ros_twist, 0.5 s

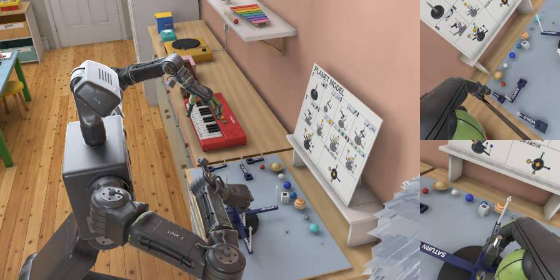R 414 -46 880, 6 37 -93, 100 0 7, 22, tips 16 28 124, 23 66 125, 6 65 124, -10 42 56, -22 42 51. L 392 310 1025, 0 0 -100, -90 43 0, 96, tips 15 12 123, 24 -105 124, 6 -106 125, -10 -40 66, -22 -39 60. Base. Camera 139 -1040 1802, 17 82 -54, 97 -23 -5

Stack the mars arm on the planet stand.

right_twist: {linear: {x: 0.000, y: 0.000, z: -0.016}, angular: {x: 0.02, y: 0.00, z: 0.01}}
right_gripper: {position: 0.008}
right_thumb: {thumb_x: -0.003, thumb_y: 0.000, thumb_z: 0.001}
right_index: {index_x: 0.000, index_y: 0.000, index_z: 0.000}
right_middle: {middle_x: 0.000, middle_y: 0.000, middle_z: 0.000}
right_ring: {ring_x: 0.000, ring_y: 0.000, ring_z: 0.000}
right_little: {little_x: 0.000, little_y: 0.000, little_z: 0.000}
left_twist: {linear: {x: 0.000, y: 0.000, z: 0.000}, angular: {x: 0.00, y: 0.00, z: 0.00}}
left_gripper: {position: 0.096}
left_thumb: {thumb_x: 0.000, thumb_y: 0.000, thumb_z: 0.000}
left_index: {index_x: 0.000, index_y: 0.000, index_z: 0.000}
left_middle: {middle_x: 0.000, middle_y: 0.000, middle_z: 0.000}
left_ring: {ring_x: 0.000, ring_y: 0.000, ring_z: 0.000}
left_little: {little_x: 0.000, little_y: 0.000, little_z: 0.000}
cmd_vel: {linear: {x: 0.000, y: 0.000}, angular: {z: 0.000}}
